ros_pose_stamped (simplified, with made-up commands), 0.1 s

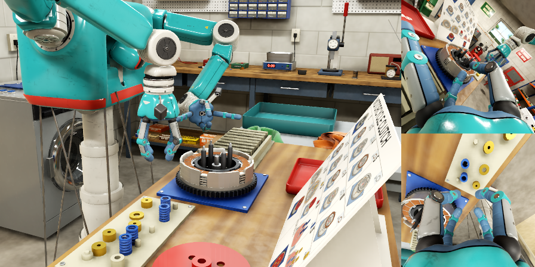R 370 -377 984, -1 0 -100, -94 35 0, 39, tips 0 -26 123, 26 0 123, 0 26 123, -26 0 123. L 388 -44 979, 52 -85 1, 0 2 100, 12, tips 0 13 123, 96 0 109, 0 -13 123, -93 0 111. Base. Camera 657 -1074 1242, -26 92 -28, 96 28 2
right_pose: {position: {x: 0.3701, y: -0.3769, z: 0.9837}, orientation: {x: 0.569, y: -0.822, z: -0.001, w: 0.003}}
right_gripper: {position: 0.0388}
right_thumb: {thumb_x: 0.0000, thumb_y: -0.0264, thumb_z: 0.1232}
right_index: {index_x: 0.0260, index_y: 0.0000, index_z: 0.1230}
right_middle: {middle_x: 0.0000, middle_y: 0.0258, middle_z: 0.1233}
right_ring: {ring_x: -0.0260, ring_y: 0.0000, ring_z: 0.1232}
left_pose: {position: {x: 0.3879, y: -0.0437, z: 0.9787}, orientation: {x: 0.676, y: 0.195, z: 0.189, w: 0.685}}
left_gripper: {position: 0.0123}
left_thumb: {thumb_x: 0.0000, thumb_y: 0.0128, thumb_z: 0.1229}
left_index: {index_x: 0.0961, index_y: 0.0000, index_z: 0.1086}
left_middle: {middle_x: 0.0000, middle_y: -0.0129, middle_z: 0.1228}
left_ring: {ring_x: -0.0929, ring_y: 0.0000, ring_z: 0.1114}
base: {forward: 0.0000, left: 0.0000, turn_left: 0.000}

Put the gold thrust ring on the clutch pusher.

right_pose: {position: {x: 0.3517, y: -0.4117, z: 0.9554}, orientation: {x: 0.544, y: -0.839, z: -0.001, w: 0.003}}
right_gripper: {position: 0.0389}
right_thumb: {thumb_x: 0.0000, thumb_y: -0.0267, thumb_z: 0.1231}
right_index: {index_x: 0.0258, index_y: 0.0000, index_z: 0.1230}
right_middle: {middle_x: 0.0000, middle_y: 0.0259, middle_z: 0.1233}
right_ring: {ring_x: -0.0266, ring_y: 0.0000, ring_z: 0.1232}
left_pose: {position: {x: 0.3880, y: -0.0436, z: 0.9787}, orientation: {x: 0.676, y: 0.195, z: 0.189, w: 0.685}}
left_thumb: {thumb_x: 0.0000, thumb_y: 0.0124, thumb_z: 0.1232}
left_index: {index_x: 0.0957, index_y: 0.0000, index_z: 0.1089}
left_middle: {middle_x: 0.0000, middle_y: -0.0128, middle_z: 0.1229}
left_ring: {ring_x: -0.0962, ring_y: 0.0000, ring_z: 0.1083}
